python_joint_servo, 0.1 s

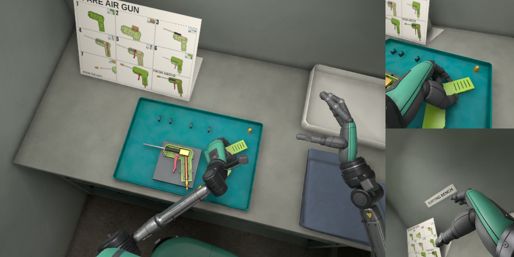R joints 31 48 -27 110 -92 11 -142, 558 -100 361, 26 96 -11, 90 -20 38, 96, tips 15 -12 123, 21 106 124, 4 106 125, -13 107 122, -28 104 102. L joints 13 14 -36 102 -18 -67 99, 525 65 20, 41 -41 -82, -71 -70 0, 17, tips 15 -23 124, 16 -68 126, 6 -43 66, -10 -41 58, -21 -40 53. Torso joints 328. Camera 159 75 1087, 35 12 -93, 33 -94 0
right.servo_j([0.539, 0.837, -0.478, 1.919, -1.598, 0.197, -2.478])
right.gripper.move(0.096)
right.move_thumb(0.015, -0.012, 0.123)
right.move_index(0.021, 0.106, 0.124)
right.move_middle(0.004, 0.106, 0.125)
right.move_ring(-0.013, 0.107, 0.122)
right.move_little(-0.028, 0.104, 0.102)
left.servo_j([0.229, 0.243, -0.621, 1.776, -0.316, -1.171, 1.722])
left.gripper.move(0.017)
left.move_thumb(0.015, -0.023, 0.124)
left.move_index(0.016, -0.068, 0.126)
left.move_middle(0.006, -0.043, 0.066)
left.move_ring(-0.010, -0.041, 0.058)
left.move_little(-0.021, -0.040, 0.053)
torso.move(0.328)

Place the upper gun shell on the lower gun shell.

right.servo_j([0.539, 0.838, -0.478, 1.919, -1.599, 0.197, -2.477])
left.servo_j([0.236, 0.253, -0.611, 1.817, -0.283, -1.197, 1.686])
left.gripper.move(0.002)
left.move_thumb(0.016, -0.037, 0.121)
left.move_index(0.017, -0.054, 0.122)
left.move_middle(0.006, -0.043, 0.064)
left.move_little(-0.021, -0.041, 0.052)
